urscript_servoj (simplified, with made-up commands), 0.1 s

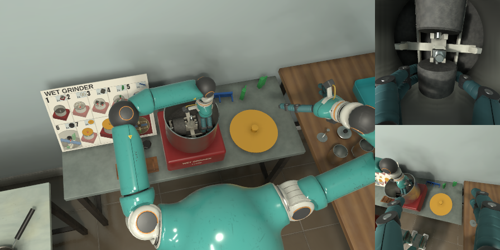R joints 7 105 98 120 -65 103 -49, 333 -315 497, 73 21 -65, 26 -97 -2, 126, tips 0 -75 146, 12 74 147, -12 74 147. L joints 140 37 -94 91 -65 78 79, 477 -43 186, -1 -1 -100, 100 3 -1, 65, tips 0 40 145, 12 -42 147, -12 -42 147. Torso joints 356. Base. Camera -155 161 1402, 45 -10 -89, -19 -98 1
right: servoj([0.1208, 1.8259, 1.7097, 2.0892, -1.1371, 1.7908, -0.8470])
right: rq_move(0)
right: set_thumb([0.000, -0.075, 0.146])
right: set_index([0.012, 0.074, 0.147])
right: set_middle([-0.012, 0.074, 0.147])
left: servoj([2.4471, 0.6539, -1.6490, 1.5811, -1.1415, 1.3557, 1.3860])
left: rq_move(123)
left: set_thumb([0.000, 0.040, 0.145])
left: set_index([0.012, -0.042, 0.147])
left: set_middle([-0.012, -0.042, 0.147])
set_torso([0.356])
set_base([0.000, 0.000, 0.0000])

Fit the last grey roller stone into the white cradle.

right: servoj([0.1231, 1.8285, 1.7126, 2.0862, -1.1360, 1.7941, -0.8461])
left: servoj([2.4394, 0.6515, -1.6518, 1.5890, -1.1519, 1.3456, 1.3938])
left: rq_move(155)
left: set_thumb([0.000, 0.022, 0.142])
left: set_index([0.012, -0.026, 0.145])
left: set_middle([-0.012, -0.026, 0.145])
set_torso([0.355])
set_base([0.000, 0.000, 0.0001])
